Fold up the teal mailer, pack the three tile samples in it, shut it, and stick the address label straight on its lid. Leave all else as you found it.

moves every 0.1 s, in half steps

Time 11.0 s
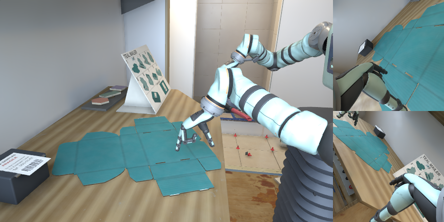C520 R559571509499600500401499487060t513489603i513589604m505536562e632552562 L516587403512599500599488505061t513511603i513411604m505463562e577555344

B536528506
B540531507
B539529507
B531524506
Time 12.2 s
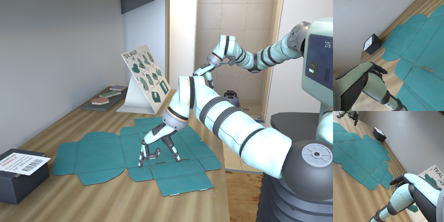C520 R533571493500600500401500485060t513489603i513589604m505537562e605552548 L493588386513599501599487507061t513511603i513411604m505463562e555555328

hold
hold
hold
R459514494501494498500t500504501i500497501 L508530499t500496501i500503501
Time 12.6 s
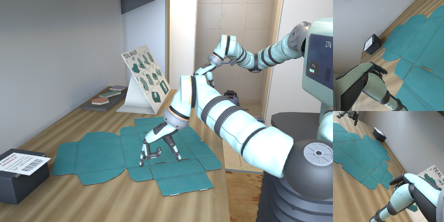C520 R534571494500600500401500485060t513489603i513589604m505537562e606552548 L494588387512599501599488507061t513511603i513411604m505463562e555555328

R417530489501490496500t500508501i500492501 L515560497t500492501i500508501
R401534487502488494500t500511497i500489497 L512564497t500489497i500511497
R403534486501488496500t500512491i500487489e431526449 L507550498t500488491i500513490
R407534486501488498500t500512487i500489487e434522444 L506526499t500488487i500511487
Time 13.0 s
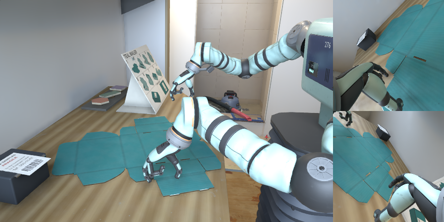C520 R514579491505600501403505477041t513502601i513575601m505537562e591557539 L496601386513599501599487507041t513498601i513425601m505463562e560561328

R407534489501488498500t500510489i500491490e433512443 L506506499t500490489i500509490
R407534489502488497500t500502499i500499500e432502440 Lt500498499i499500500
R406534488502488497500t500507499i501493499m500500498e429496435 Lt500493499i501506499m500500498
R404534487501488498500t500502498i500498499m501500500 Lt500498498i500502498m501500500
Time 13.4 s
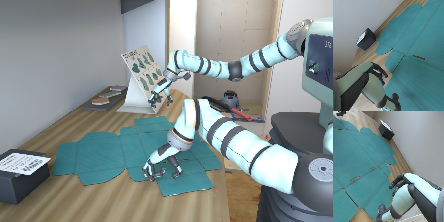C520 R491588488509600503406510467026t513512593i514566593m505537561e576557525 L496602386512599501599488507027t513488593i513434593m505463561e560561328

R407536486501488498500t500504498i500497499 Lt500499497i500501497
R416536488503490500500t500512496i501490496m500500498 Li500501499m500500501
R427538490503492500500t500500499i500501499m500500501 Lt500500499i500501500
R452540493503494500500 Li500501500
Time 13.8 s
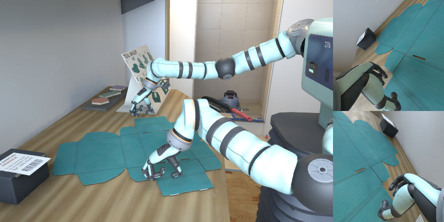C520 R473597486512599504409513460019t513517590i514562591m505536561e562551509 L496602386512599501599488507026t513488591i513435591m505463562e560561328

R475540496502496501500i499506501
R491526498 Lt500499500i500499500
hold
hold
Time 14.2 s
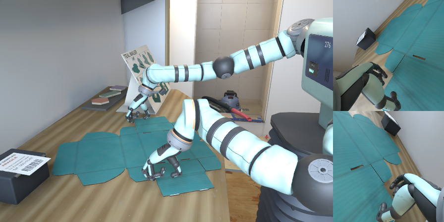C520 R470602485511599505410512459025t513513591i513565591m506536563e558549502 L496602386512599501599488507025t513487591i513434591m505463562e560561328

hold
R503504500 L501504498
R504510498 L500510497
R502512497 L500512497
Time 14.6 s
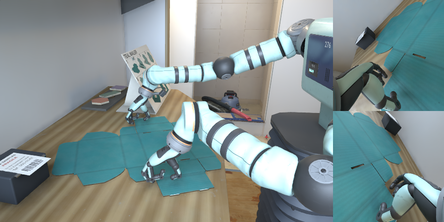C520 R470603485511599505410512459025t513513590i513565591m506536563e558549502 L496603386512599501599488507025t513487591i513434591m505463562e561562328

R504512498 L501512498
R504512498 L502512497
R505516496 L502514497
R505514496 L502514497
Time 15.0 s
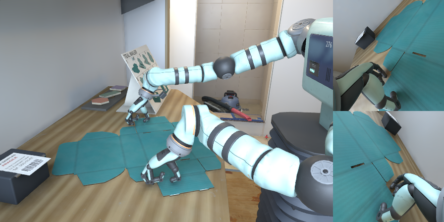C520 R470605485510599504409511459024t513513590i514564589m506536563e558549500 L496605386511599501599489507025t513487591i514435589m505463562e561562328

Ri499502503
Li499499503
Ri499503504
Li499499504
R505504496 L504504498
R509498495i499504505 L506496499t500501500i499498504
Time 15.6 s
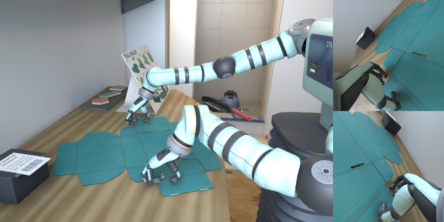C520 R470605485510599504409511459024t513513590i514564590m506536563e557549500 L496605386511599501599489507025t513487590i513435590m505463562e561562328

R514498488 L510496507i499498504
R522500484i499505503 L512500514
R526502490501502498500 L510502513
R526504500501504498500 L508502506501504498500t500499500
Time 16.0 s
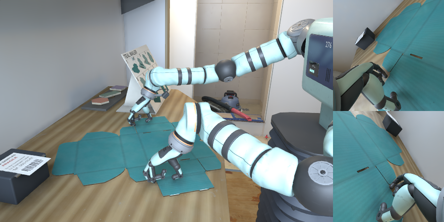C520 R473604482510599505409511460026t513513590i513568593m506536563e561553504 L497604387511599501599489508027t513488590i513433593m505463562e561563329

R535504504500508497500i500501501 L504504501501510498500i500501501
R550506508500514497500i500498501 L503504500500514497500i500501500
R564506509501516498500 L506504499498518499500i500501500
R573504510500520497500i501496500 L506504499498522499500
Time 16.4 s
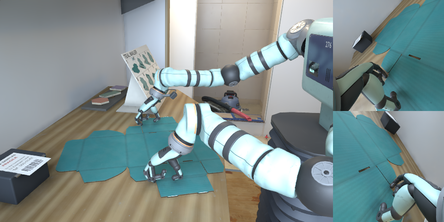C520 R482604483510599504406510468027t513513591i512570593m506536563e569560513 L497604387511599500599489498026t513487590i513434592m505463562e561562327

R581504509501522496500i501495500 L506502502500522497500i500501500
R582504508501522496500 L506502502500522497500
R579502505500522497500i501496500 L505502504500522500500
R576502503500522497500 L505502504500522500500
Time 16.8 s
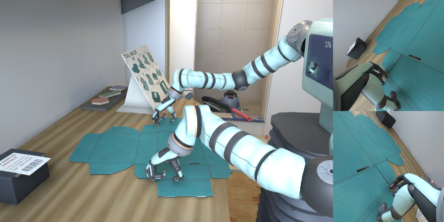C520 R499604485511599502402511485025t513513591i513566592m506536563e583567522 L497604387511599498598489481025t513487590i513435592m505463562e562561325

R568502500500518497500i500498499 L505500504500520497500
R556500500500514497500 L505500504500516497500i500499500
R540500500500510497500i499500500 L505500504500512500500
R524498501501508498500 L505500504500508500500
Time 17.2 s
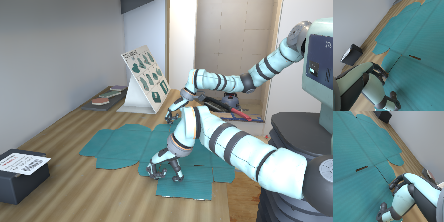C520 R511605485511599500401511496024t513513590i513564591m506536563e591571525 L498604388511599496595488470025t513486590i513435591m505463562e562560324

R513488500500504500500i500501500 L499490504500506500500
R510478497501502506500 L495480506500508500500
R524472485501504516500i500501500 L498480516502514501500
R539472472500504523500i500501500 L505482529502522501500
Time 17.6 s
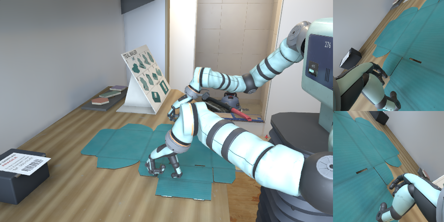C520 R514601484506600500400506499025t513513591i513565591m506536563e594572526 L497602390511599496592489463025t513486590i513434592m505463562e560558325

R552474462501506531500 L511486541503530502500
R560476455502508534500 L512488547503534502500
R563478450502506534500 L512490547504536501500
R563482445502506534500e557534475 L512490547504536501500
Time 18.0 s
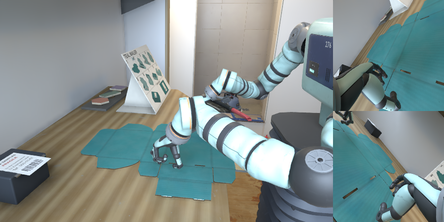C520 R526596474481598501402481503025t513513591i513566592m506536563e607580524 L499600400508600496580491441025t513486590i513434592m505463562e557558328

R562490436501508528500e549536462 L512490547503536502500
R562498426500508523500 L513490548503536502500
R562504416503508520500 L512490550503536502500
R561508411502506517500 L513490548503536502500
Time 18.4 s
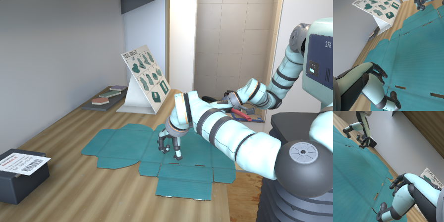C520 R539595459463593504408463509025t513513591i513566592m506536563e618588513 L501598411505600496561493421025t513487590i513434592m505463562e554557334

R559512414502506514500e527526435 L513490548504536501500
R554514423501506511500e523520444 L512490550504536501500
R541522443500504510500 L511490549503536502500
R525526464500502507500 L513490548503536502500
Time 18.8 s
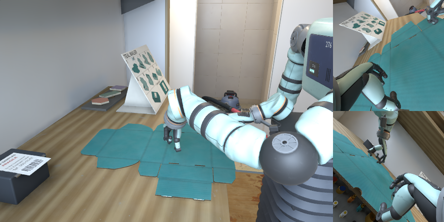C520 R550599443454589507412454513025t513513591i513566592m506536563e624593500 L503596422503600497536496407025t513487590i513434592m505463562e550557341

R513516483 L513490548505536504500
R505504496 L512494547503534502500
L510500543503530502500
L510510536503526502500
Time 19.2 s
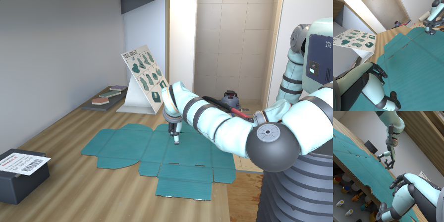C520 R551601440453588507413453513025t513513591i513566592m506536563e625593499 L505596431501600499514499401025t513487590i513434592m505463562e547556350

L509528522502516501500
L505540509500508500500
L503526502
L502508501
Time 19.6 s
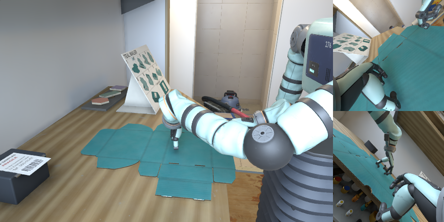C520 R551601441453588507413453513025t513513591i513566592m506536563e625593499 L506603435500600500502500400025t513487590i513434592m505463562e548559354

hold
L503496500
L503496500
L503498500
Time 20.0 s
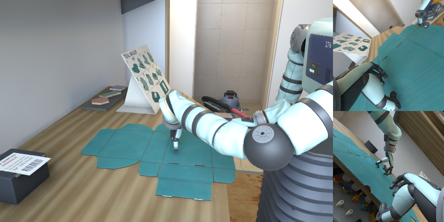C520 R551601441453588507413453513025t513513591i513566592m506536563e625593499 L506603435500600500503500400025t513487590i513434592m505463562e548559354

R504498495 L505506496
R505500494 L505512494
R502516497 L504512495
R494530501 L504512495i500501500
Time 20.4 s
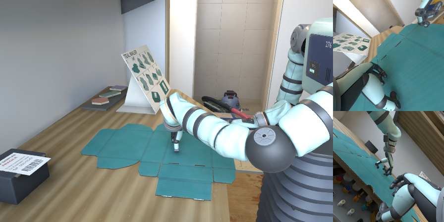C520 R551603440453588507413453513025t513513591i513566592m506536563e625593499 L507604435500600500503500400026t513486590i513433591m505463562e549560354

R480522503 L502516497
R472506504e475498503 L502520497t500501500
R479492504e479498501 Li500500501
R488484503 Lt500498500i500503501m500500499
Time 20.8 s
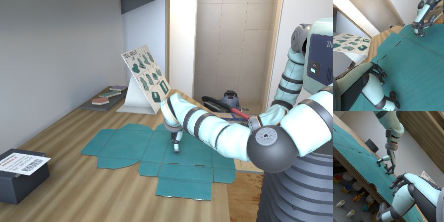C520 R547606440453588507413453513025t513513591i513566592m506536563e622593500 L507605435500600500503500400025t513486590i513433590m505463562e549560354

R494476501 Lt501496500i501505500m500500497
R497470500 Lt501494500i501507500
R494468501 Lm500500497
R490466503 Lt501496500m500500497
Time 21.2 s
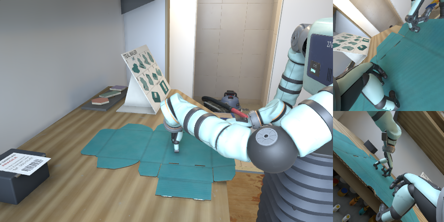C520 R546600440453588507413453513026t513512591i513566592m506536563e621593498 L507605434500600500503500400021t512484589i514438589m505463559e549560354

R485464503500500497500 L502518501t501498500i500501501
R479466504499500494500t500502499e479502481 L502520501t501499501i500499502m500500497
R474468505499500492500e475500480 Lt501501501
R470472507497500490500t500503498e475500476 Li500498502m500500499
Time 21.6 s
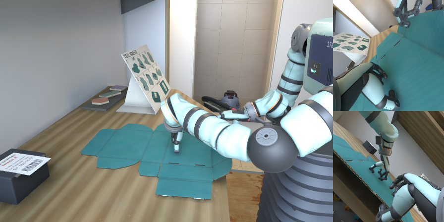C520 R543594441457590506411456513027t513511591i513566592m506536563e617593495 L507605434500600500503500400020t513483589i514439589m505463556e549560354

R465476506499502489500e475500473 Li499497502m500500501
R462480506499502489500 Lt500502501m500500503
R458486508498500486500t500503499
R457492510498500486500 Lm500500503
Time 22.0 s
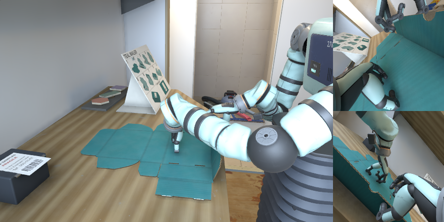C520 R535590442465593506408464514025t513513590i513566592m506536563e612593489 L507605434500600500503500400020t513484589i514439589m505463558e549560354

R458496508497500490500 Li499496502
R458502508 Lt500503501m500500502
R458508508e468492508
R461512508e471492515 Lt501503501
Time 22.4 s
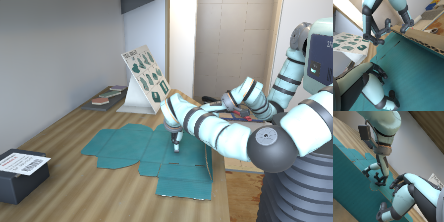C520 R527591443469595505406469514025t513514590i513566592m506536563e605592488 L507605434500600500503500400020t512484589i514439589m505463560e549560354

R467518507t500501499e478492516 Lm500500501
R474522505e479490521
R484516505e485492519
hold
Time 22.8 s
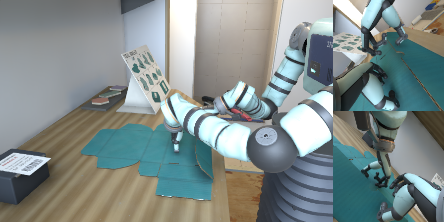C520 R522594444469595505406468514024t513514589i513566592m506536563e601590491 L507605434500600499503499400020t512484589i514439589m505463561e549560354

Rt501500500
L500518500501500498500
Rt501499500
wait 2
Rt502499501
hold
Rt503499501
hold
Rt503499500
Rt502498500
hold
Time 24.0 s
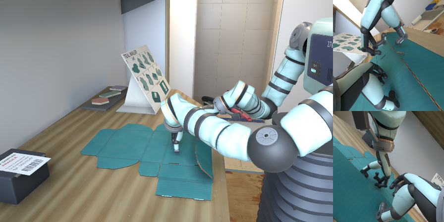C520 R522594444469595504406469514025t515513590i513566592m506536563e601590491 L507605434500600500503500400021t512484589i514439589m505463561e549560354

hold
Rt503499501
Rt503499501
hold
hold
hold
hold
hold
hold
hold
Rt502499501
hold
hold
hold
Rt501499501
hold
hold
hold
hold
hold
hold
Rt501499501
hold
Rt500499501
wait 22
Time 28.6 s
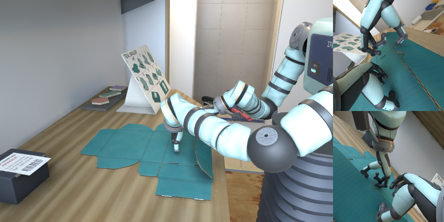C520 R522594444469595504406469514025t514513590i513566592m506536563e601590491 L507605434500600500503500400021t512484589i514438589m505463561e549560354

R524490511501486498500e508496539
R553478523501472498500e522496570
R560478534500468500500e535492582
R554484539500468500500e537482589
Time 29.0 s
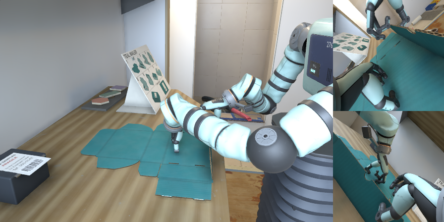C520 R532590449469595499405469496026t515512591i513566592m506536563e605589503 L507605434500600500503500400021t512484589i514438589m505463561e549560354

R547494544500468500500e536468601
R542502547500468500500t499500500
R535506547498468499500t499501499
R527508546500468497500t499501499
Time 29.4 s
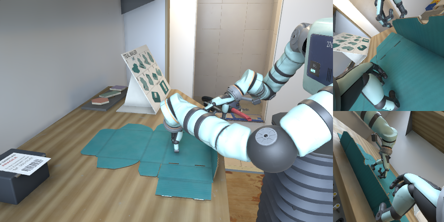C520 R541590459470595491409468473026t514512591i513566592m506536563e613580526 L507605434500600500503500400021t512484589i514438589m505463561e549560354

R520510546500468497500
R514512541498470499500
R508508526500480500500
hold
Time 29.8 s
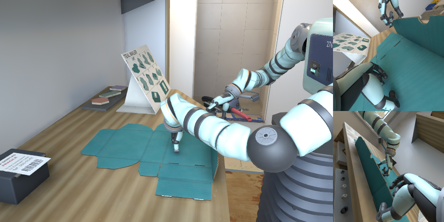C520 R544592466472595486415469458025t513513590i513566592m506536563e618566542 L507605434500600500503500400021t512484589i514438589m505463561e549560354

hold
hold
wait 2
R497500500
R496500499
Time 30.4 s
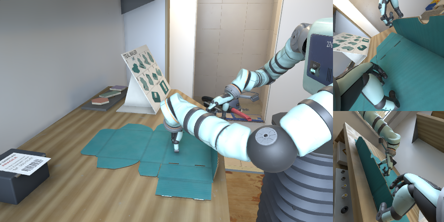C520 R544592466472595486415469457025t513513590i513566592m506536563e618566542 L507605434500600500503500400021t512484589i514438589m505463561e549560354

R496500499
hold
hold
R487498507
R476498512
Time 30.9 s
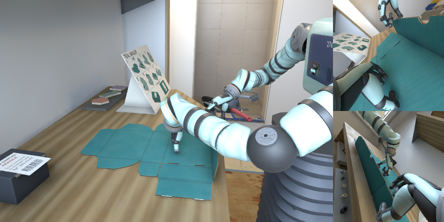C520 R542592466472595486415469457025t513513590i513566592m506536563e617565542 L507605434500600500503500400021t512484589i514438589m505463561e549560354

R474500508500494500500
R476500502500484500500
R477500500500480500500
R476498499500480500500
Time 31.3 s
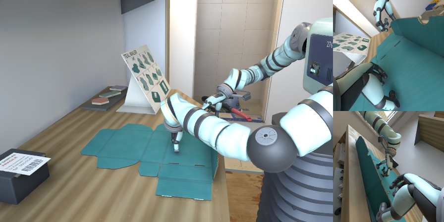C520 R538593467473595484419469451025t514513590i513566592m506536563e612560545 L507605434500600500503500400021t512484589i514438589m505463561e549560354

R472498491498474499500
R469498481498468499500
R471498475500466500500
R475498470500466500500
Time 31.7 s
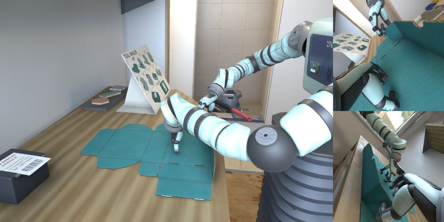C520 R532593464477595479431469435026t514512590i513566592m506536563e601551546 L507605434500600500503500400021t513484589i514438589m505463561e549560354

R480498467498466499500
R486496462498468499500
R492496458500468500500t500501500
R497498458500468500500
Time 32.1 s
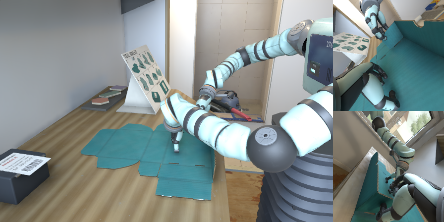C520 R529593455484595473452469418026t513512591i513566592m506536563e588543544 L507605435500600500503500400021t513484589i514438589m505463561e549560354

R504498455500466500500
R513498454501466498500
R519498456501472498500
R525498461500478500500e479504481
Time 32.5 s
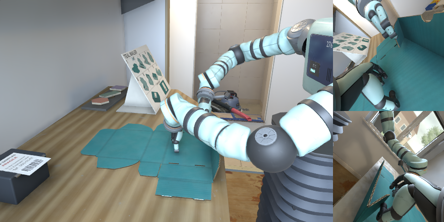C520 R531593446491595471473469409025t513513590i513566592m506536563e579541539 L507605435500600500503500400021t513484589i514438589m505463561e549560354

R530498468498488499500
R528498474
R517498485
R506498495500500500500
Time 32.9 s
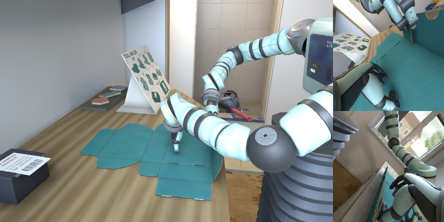C520 R537593440493595470477469408025t513513590i513566592m506536563e577542537 L507605434500600500503500400021t513484589i514438589m505463561e549560354

hold
hold
hold
R494496505
R472476524500504500500
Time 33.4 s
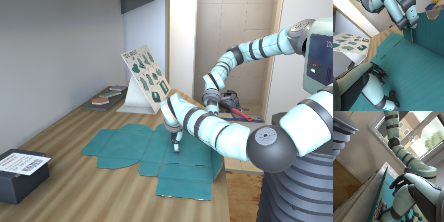C520 R537592440493595470477469408025t513513590i513566592m506536563e577542537 L507605434500600500503500400021t513484589i514438589m505463561e549560354

R449456544500510500500t501500500
R439458559500516500500
R439470566500520500500
R436490570500522500500
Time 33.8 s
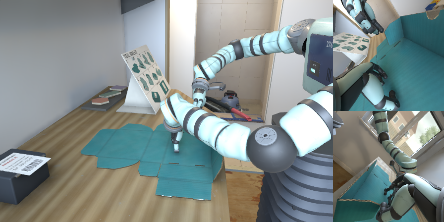C520 R524584452490595471467469411025t514513590i513566592m506536563e580535541 L507605435500600500503500400021t513484589i514438589m505463561e549560354

R435508571500520500500t499500500
R435518571500520500500
R434524570500520500500
R436530567502518501500
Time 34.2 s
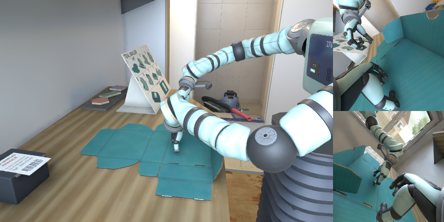C520 R510587468486595472454469417025t513514590i513566592m506536563e582538542 L507605435500600500503500400021t513484589i514438589m505463561e549560354

R439536559502518501500
R448542548502516501500
R456546537502514501500
R470546525502510501500
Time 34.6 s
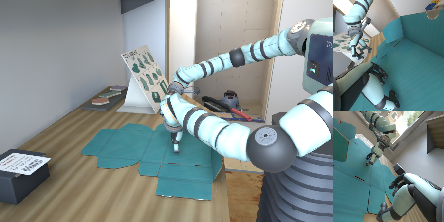C520 R498596479482595474445469422025t513514590i513566592m506536563e580545538 L507605435500600500503500400021t513484589i514438589m505463561e549560354

R483538512e494520485
R492522504
R497506500500502500500
R500500500
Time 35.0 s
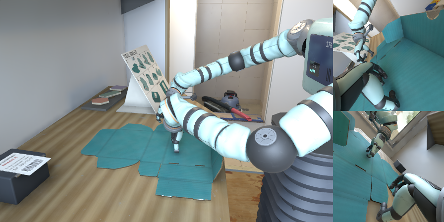C520 R495602481482595475443469424025t513514590i513566592m506536563e580548536 L507605435500600500503500400021t513484589i514438589m505463561e549560354

hold
hold
R497508498
R495516496
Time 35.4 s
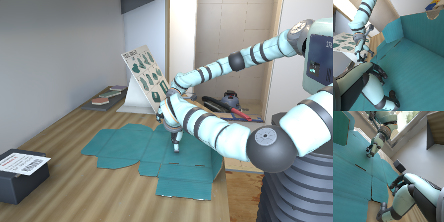C520 R495603481482595475443469424025t513514590i513566592m506536563e580549535 L507605435500600500503500400021t513484589i514438589m505463561e549560354

R496512495
R497506490t500499500
R497506485500498500500
R497506485
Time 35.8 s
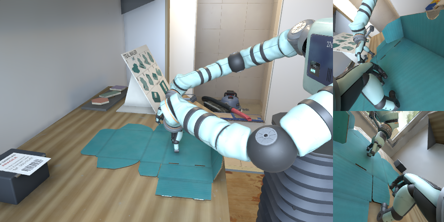C520 R495603479482595476443470424025t512513590i513566592m506536563e579549534 L507605435500600500503500400021t513484589i514438589m505463561e549560354

Rt503500501
hold
Rt504501500
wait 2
R499504489t504502500
R499502489
